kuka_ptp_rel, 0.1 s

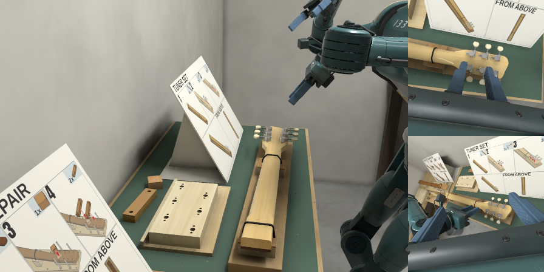R joints 69 39 -25 140 -102 89 66, 366 -75 394, 56 66 -50, 51 -75 -43, 110. L joints 98 39 -94 141 -122 92 100, 384 107 200, 60 -3 -80, -5 -100 0, 31. Torso joints 438. Base. Camera 418 1306 533, 17 -92 -35, -98 -18 -1

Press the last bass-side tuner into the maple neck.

END
